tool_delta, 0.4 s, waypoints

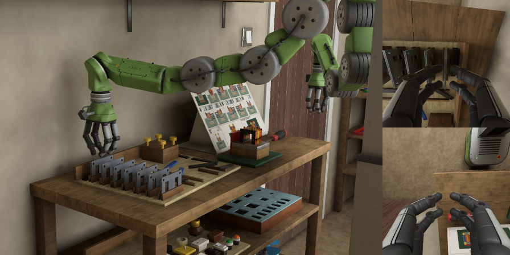R 511 398 2120, 0 100 0, -60 0 -80, 14, tips 18 -15 146, 18 15 146, -18 15 147, -18 -15 147. L -264 439 1581, 0 100 0, -84 0 54, 14, tips 18 15 147, 18 -15 147, -18 -15 147, -18 15 146. Base. Camera 536, 0 22 97, 100 -2 0

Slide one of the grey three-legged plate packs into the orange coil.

R500500500500500500501t500500500i500501500m500500500r500500500 L499499526500499500501t500500500i500500500m500500500r500500500 B500500500
